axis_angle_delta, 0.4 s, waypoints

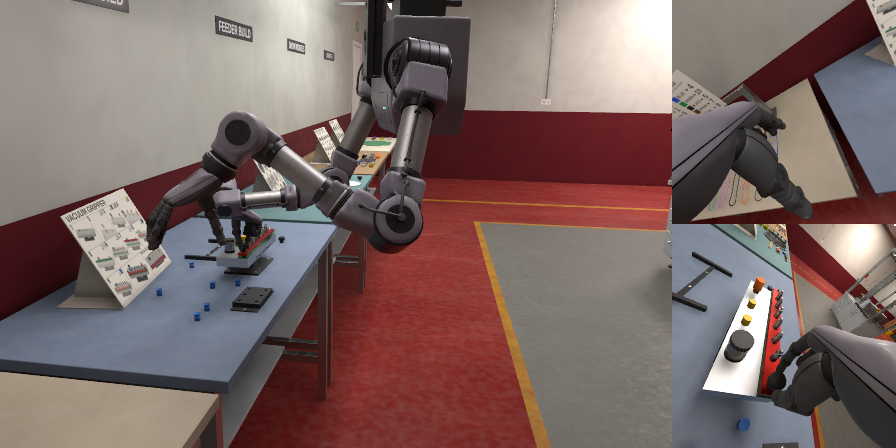R 447 -330 123, 0 0 -100, -58 -81 0, 12, tips 12 28 124, 22 65 125, 5 45 63, -12 42 57, -28 40 51. L 498 375 335, 0 0 -100, -100 0 0, 96, tips 15 12 123, 26 -105 124, 5 -106 125, -16 -106 122, -40 -102 103. Base. Camera 327 1387 615, -10 -97 -24, -100 10 1

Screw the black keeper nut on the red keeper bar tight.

right position: 0.1 -0.1 0.0; rotation: 0.57 0.18 0.80 0.3; gripper: 1.3; thumb: 0.1 -0.1 -0.1; index: 0.0 0.1 0.0; middle: 0.0 0.0 0.0; ring: 0.0 0.0 0.0; little: 0.0 -0.1 0.1
left position: 0.0 0.0 0.0; index: 0.0 0.0 0.0; middle: 0.0 0.0 0.0
base: 0.0 0.0 0.0
